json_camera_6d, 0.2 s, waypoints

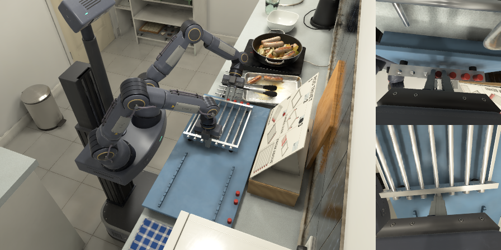R 90 86 1381, 3 70 71, 93 25 -29, 0. L 209 -132 1584, -28 95 -11, 93 24 -28, 15. Base. Camera 1164, -5 -69 -73
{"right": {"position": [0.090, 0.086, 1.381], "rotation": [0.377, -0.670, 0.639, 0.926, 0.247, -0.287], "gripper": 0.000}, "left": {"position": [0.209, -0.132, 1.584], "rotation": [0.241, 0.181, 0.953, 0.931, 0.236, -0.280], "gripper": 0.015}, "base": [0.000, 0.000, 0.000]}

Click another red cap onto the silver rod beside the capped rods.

{"right": {"position": [0.088, 0.089, 1.378], "rotation": [0.372, -0.685, 0.626, 0.927, 0.242, -0.286], "gripper": 0.000}, "left": {"position": [0.210, -0.133, 1.585], "rotation": [0.240, 0.203, 0.949, 0.927, 0.242, -0.286], "gripper": 0.000}, "base": [0.000, 0.000, -0.001]}
